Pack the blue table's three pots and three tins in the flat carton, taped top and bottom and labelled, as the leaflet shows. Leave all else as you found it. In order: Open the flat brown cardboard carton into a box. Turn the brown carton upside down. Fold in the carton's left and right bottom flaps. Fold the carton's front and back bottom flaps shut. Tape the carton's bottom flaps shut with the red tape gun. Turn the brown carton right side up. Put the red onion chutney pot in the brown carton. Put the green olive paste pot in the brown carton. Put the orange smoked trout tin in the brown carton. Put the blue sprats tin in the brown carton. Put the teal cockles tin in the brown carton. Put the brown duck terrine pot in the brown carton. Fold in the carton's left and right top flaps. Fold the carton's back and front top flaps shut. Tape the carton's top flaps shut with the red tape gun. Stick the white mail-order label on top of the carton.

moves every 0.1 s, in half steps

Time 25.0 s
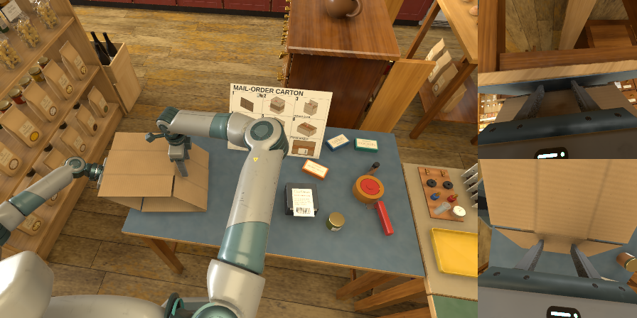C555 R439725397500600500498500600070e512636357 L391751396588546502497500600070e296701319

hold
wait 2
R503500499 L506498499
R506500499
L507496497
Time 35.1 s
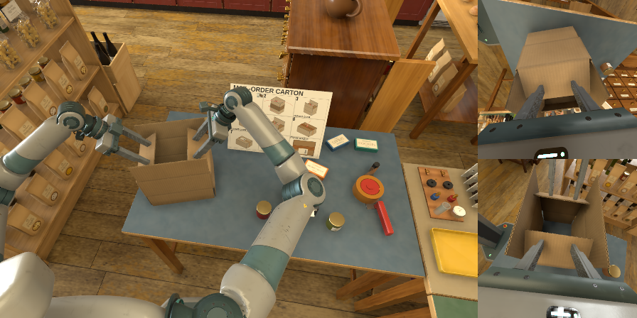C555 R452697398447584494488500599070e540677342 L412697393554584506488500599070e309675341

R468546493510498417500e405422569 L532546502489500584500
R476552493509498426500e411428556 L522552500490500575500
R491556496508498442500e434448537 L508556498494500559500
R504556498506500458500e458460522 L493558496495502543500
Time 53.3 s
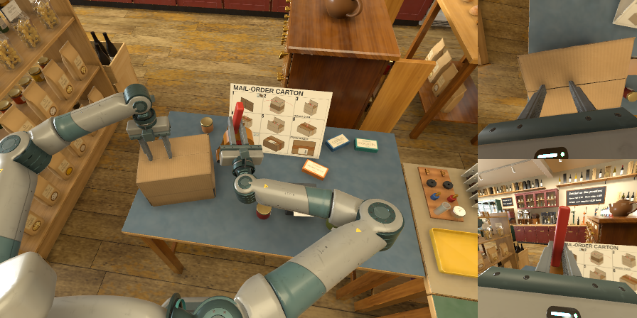C555 R489669409486500599597518514022e575657310 L420704394501600491599500514060e346647357

R470492494500498507500
R470496494499500509500
R473494494500500507500 L498506499
R477484494e487490520
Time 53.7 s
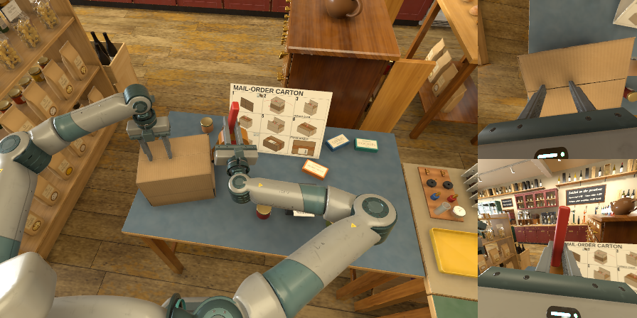C555 R485669409487500599597520513022e573658314 L420704394501600492599500514060e346647357

R483472496e493486510
R488456497e501478503 L499506497
R489442495
R489434495
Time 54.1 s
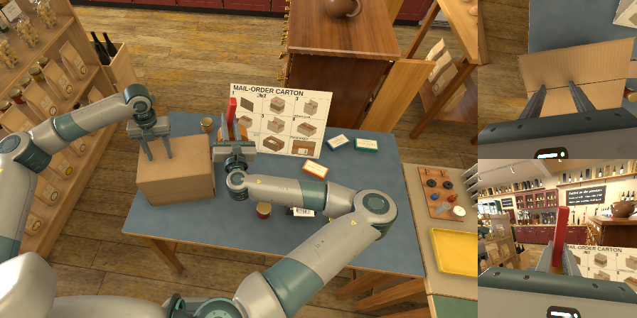C555 R484663409487500599597519513022e572654315 L420704394501600491599500514060e346647357

R489434495500498507500
R485440494502498504500
R479448495502498501500
R473464494502498497500e481478521
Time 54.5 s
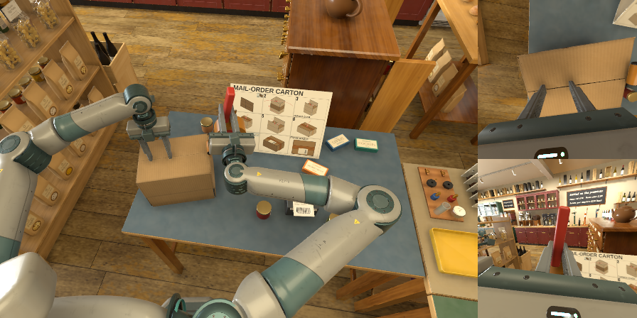C555 R482653408486500599597520514022e572649315 L420704394501600492599500514060e346647357

R470476494502500494500
R468490493502500494500
R470496494502500494500
R468502493502500489500
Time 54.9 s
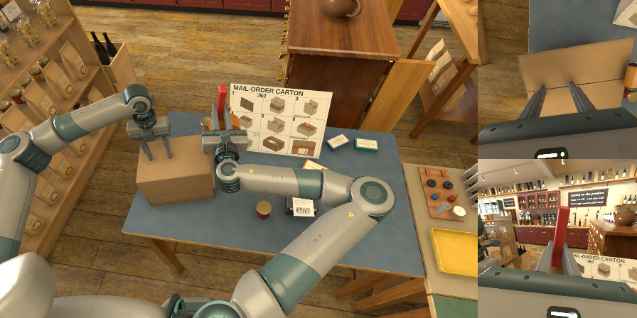C555 R477651408486500599598516514022e568647320 L420704394501600492599500514060e346647357

R464504493502500487500
R456502490503500485500
R452498489502500487500e465488541
R464496493502500489500
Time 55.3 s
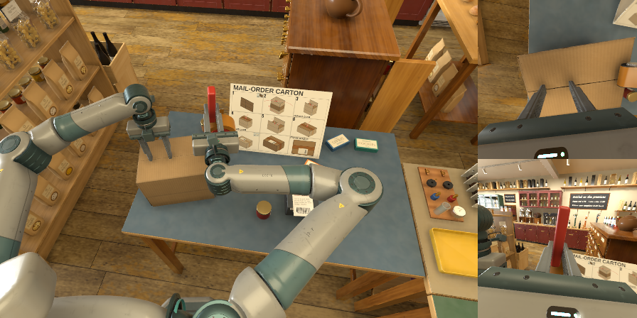C555 R470651407486500599599508514022e563646326 L420704394501600492599500514060e346647357

hold
hold
hold
hold
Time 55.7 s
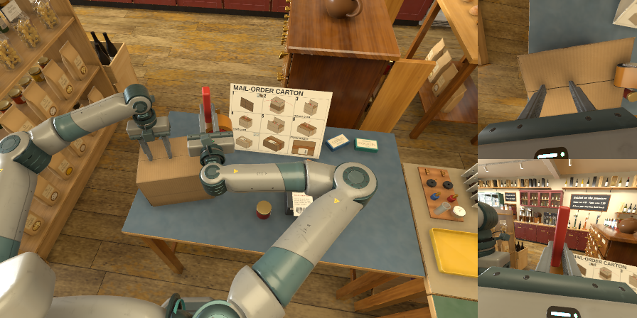C555 R468651406486500599599506514022e561645328 L420704394501600492599500514060e346647357

R497498498499500497500
R486498495500500493500 L499500497
R464496493502500487500 L499490497
R440496488503500481500 L489472509
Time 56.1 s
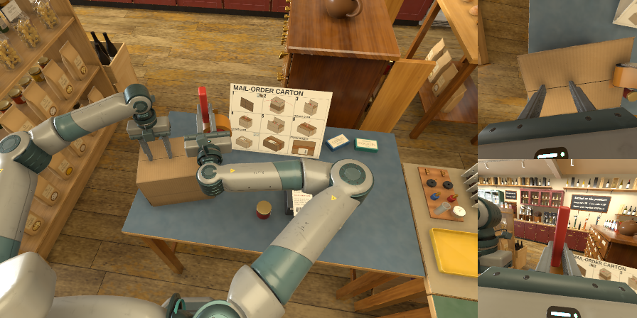C555 R465651406486500599599501514022e559645330 L420703394501600491599500514060e346647357

R422496486502500475500e430476561 L467452531
R414496485504500473500e420474564 L447440553
R414498485503498471500e415472558 L437438568
R409504484505498467500e405474559 L445444571
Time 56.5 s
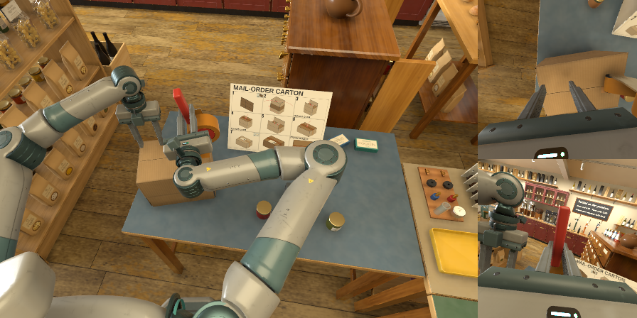C555 R450650404486501599598484514022e545640341 L411693404501600491599500514060e345642357

R399510482506500458500e387470564 L458456568
R388516480507500454500e365468563 L473466564
R379522479506500451500e357466558 L480472561
R372532479506498451500e347474548 L490480551
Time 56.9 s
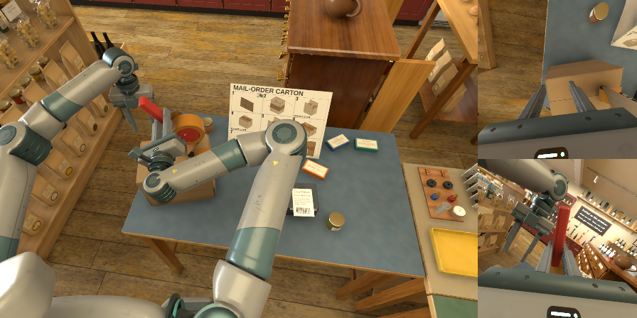C555 R431653401487500599588454512022e523633353 L407687416502600490599500514060e351637357

R368542478508498450500e339484541 L503492536
R364552476508498450500e333494532 L514504522
R367556475506498451500e338500521 L519508515
R369554476505498457500e342506509 L523512508
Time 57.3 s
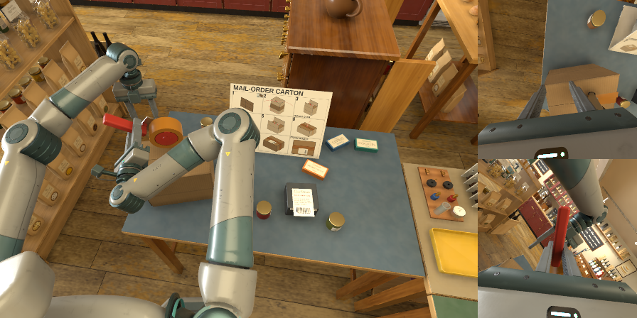C555 R407661398486499599567426509022e492629359 L409688421501600491599500514060e359636358

R375548478504500466500e356514502 L530516501
R378542477504500473500e362520493 L540520491
R382536478502498479500e378522487 L547522484
R386530479500498486500e390524484 L554528474
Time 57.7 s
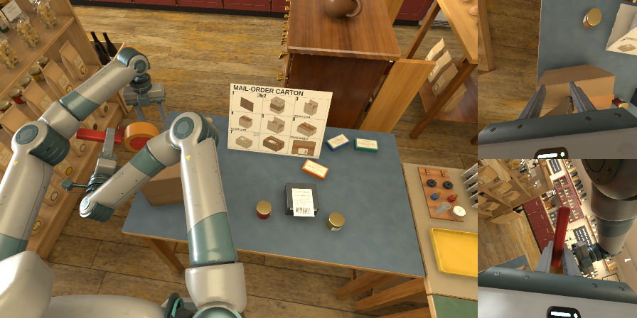C555 R385669395486500599550414507022e466630358 L416692419501600491599500514060e364638358

R394522479498498492500e400528480 L557534466
R400514480499498497500e413524479 L559540460e513516502
R407510483e419526477 L557544459e510508500
R419506484499498504500e432524478 L545544465e510498500
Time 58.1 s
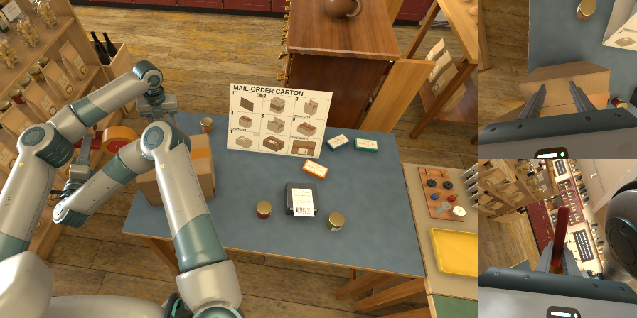C555 R367672392486500599544410506022e448633354 L426699413501600491599500514060e366640358

R432502486498500506500e446522483 L527540477e508494498
R445500489498500506500e458518484 L511532488e506496502
R455500491499500504500e466516486 L503520495
R467502492501498503500e475514490 L502510497
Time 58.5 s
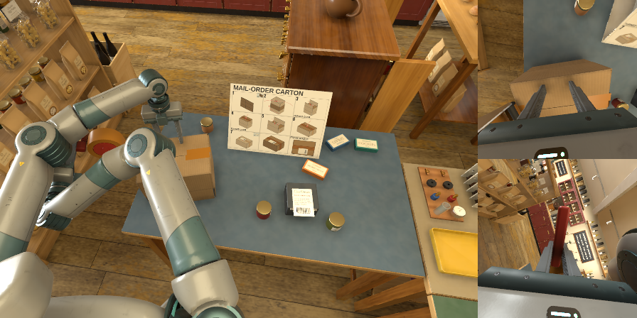C555 R356672391486500599545411507022e438635350 L428704411501600492599500514060e366638358

R482508495e486516495
R496512499501500498500e494510498
R504516501
R509522501
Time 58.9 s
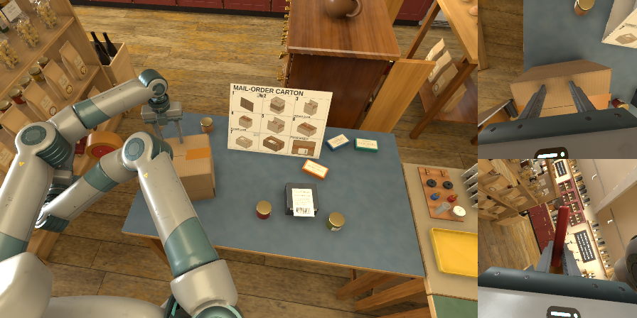C555 R355675390486500599546411507022e436638350 L428704411501600492599500514060e366638358

R510530500501500498500
R513534499502500501500
R516532501499500504500
R528516502499500512500
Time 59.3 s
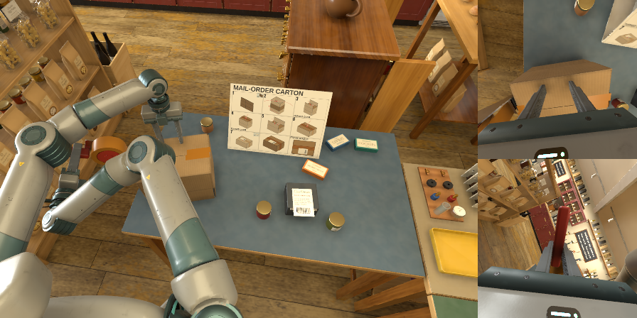C555 R356682391485500599549413507022e436643350 L428704411501600492599500514060e366638358

R544492506496502524500e540512520
R562468508495502535500e561500527
R573454511494502542500e578494531
R573448511495500543500e577498528
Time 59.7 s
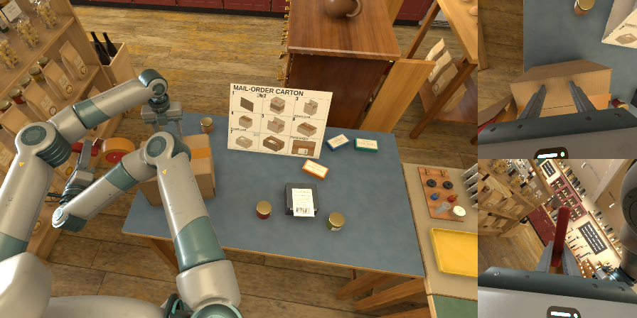C555 R366677392485501599570429511022e446645355 L428704411501600492599500514060e366638358

R568450510496502538500e577496526
R547462505498502525500e552496516
R514480500501502506500e512498503
R475498495505500486500e474494492
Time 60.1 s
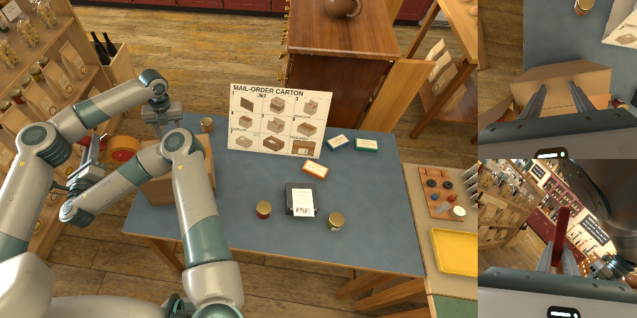C555 R372672393486500599580441512022e456645358 L428704411501600492599500515060e366638358

R437512489506500473500e437490479
R421518485507500468500e418496471
R424518484503500471500e425502471
R445512489503500478500e445502477
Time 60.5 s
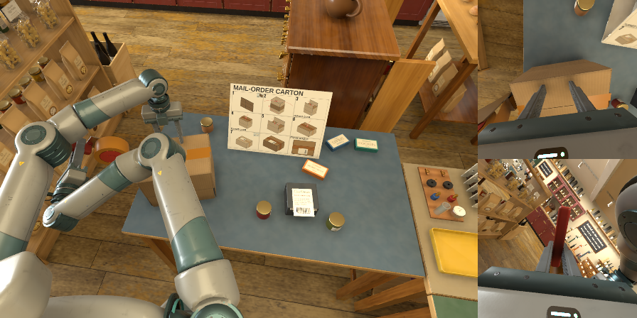C555 R359676391487500599568428509022e443645353 L428704411501600492599500515060e366638358

R473506494502498487500e476498489
Re495494497
hold
hold
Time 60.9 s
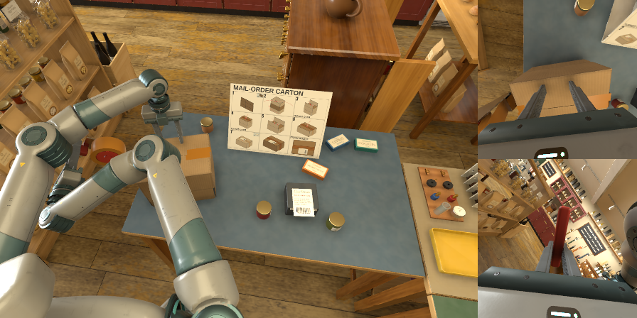C555 R357676391486500599566425509022e439644352 L428704411501600492599500515060e366639358

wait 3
R504498498
R506498499
R506498499
hold
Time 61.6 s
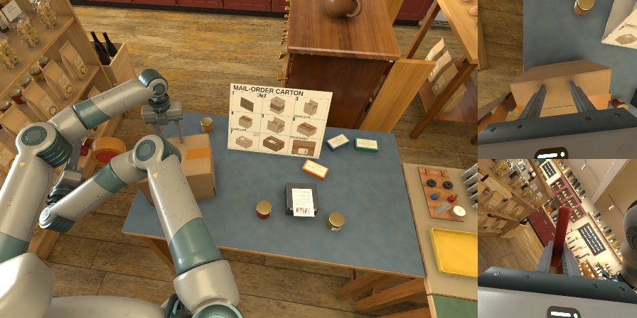C555 R357676391486500599566425509022e440644352 L428704411501600492599500515060e366639358

hold
R496488495501502488500 L499498497
R492478494500506478500 L499484497
R484468492500508468500 L494466506
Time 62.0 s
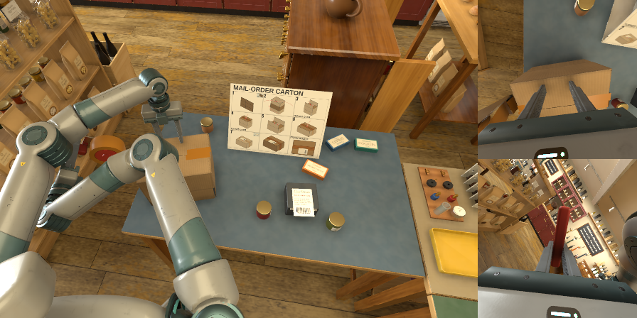C555 R356674391488501599560421508022e438643351 L428703412501600491599500514060e366639358

R482466490499508466500 L487452513
R490474490503504463500 L473444530
R505484496505502465500e490466490 L464444543
R537492503505500472500e518468505 L460452545
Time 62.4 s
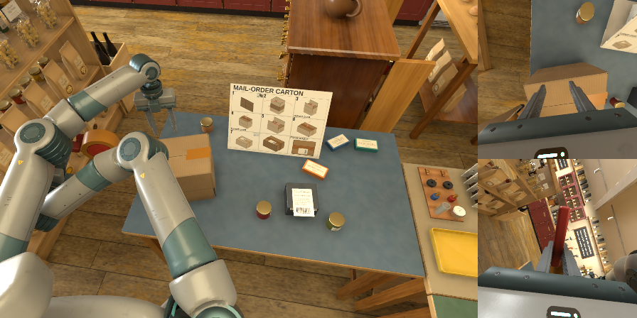C555 R354671390491502600542409506022e434636348 L423693418502600491599500514060e368635358

R573496511502500479500e547472520 L461464536
R604494515e581474533 L464474521
R623488518e602474538 L465478513
R636476520500502507500e621474539 L462482503
